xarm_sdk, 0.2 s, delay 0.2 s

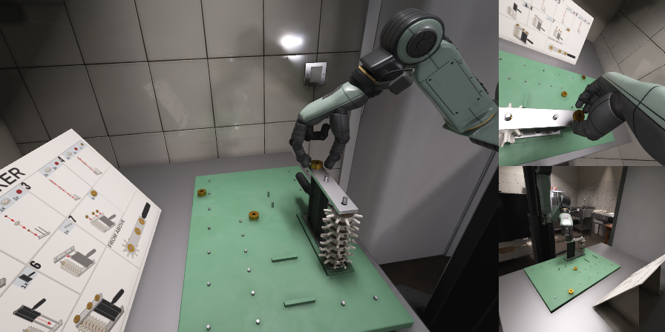R 489 19 193, -1 0 -100, 92 -39 -1, 29, tips 19 32 149, 31 80 150, 8 80 150, -13 49 77. Base. Camera 631 481 422, 2 -89 -46, -100 0 -4
arm.set_servo_cartesian([489.4, 18.9, 192.7, -179.5, 0.5, 67.3])
arm.set_gripper_position(212)
arm.move_thumb(19.3, 32.2, 148.9)
arm.move_index(31.0, 80.2, 149.7)
arm.move_middle(7.9, 79.8, 150.0)
arm.move_ring(-13.3, 49.1, 77.4)
base.move(0.0, 0.0, 0.0)

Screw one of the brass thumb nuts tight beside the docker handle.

arm.set_servo_cartesian([489.5, 19.0, 192.3, -179.6, 0.0, 100.5])
arm.set_gripper_position(207)
arm.move_thumb(19.3, 32.1, 148.9)
arm.move_index(31.0, 79.9, 149.7)
arm.move_middle(7.9, 79.6, 150.0)
arm.move_ring(-13.3, 48.7, 78.7)
base.move(0.1, 0.0, 0.0)
